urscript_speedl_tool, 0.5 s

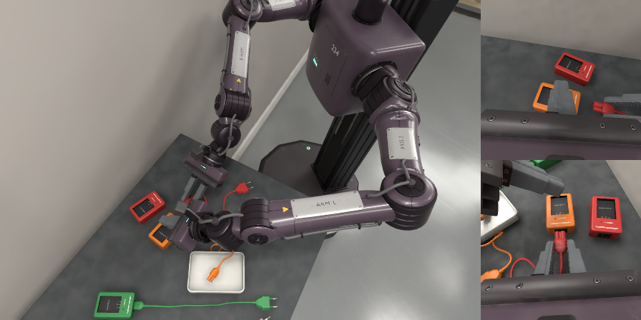R -98 803 398, -45 65 -61, -81 -1 59, 19. L -149 771 322, -74 59 34, 41 0 91, 0. Camera 854, 4 83 55, 100 -5 0

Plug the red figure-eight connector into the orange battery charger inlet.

speedl(in_tool([0.001, 0.002, 0.001, 0.00, 0.00, 0.00]), a=5) # right
rq_move(255) # right
speedl(in_tool([-0.020, -0.003, -0.011, 0.01, 0.01, -0.01]), a=5) # left
rq_move(254) # left
